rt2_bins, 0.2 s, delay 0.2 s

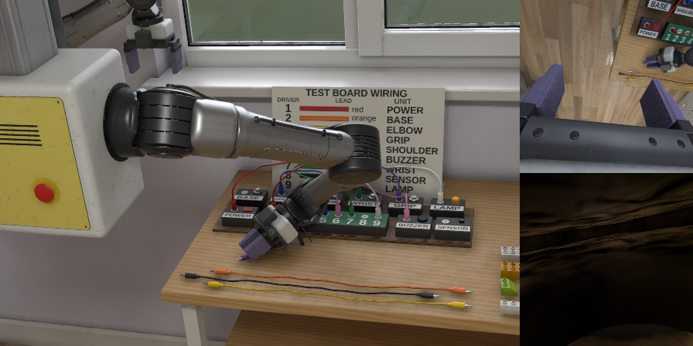R 358 -236 22, -58 67 -47, -76 -65 0, 19. L 506 -7 399, 0 0 -100, 0 -100 0, 94. Base. Camera -1072 -758 974, 85 28 -45, 27 -96 -9

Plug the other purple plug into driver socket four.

0 128 128 128 128 128 128 255 128 128 128 128 128 128 0 128 128 128
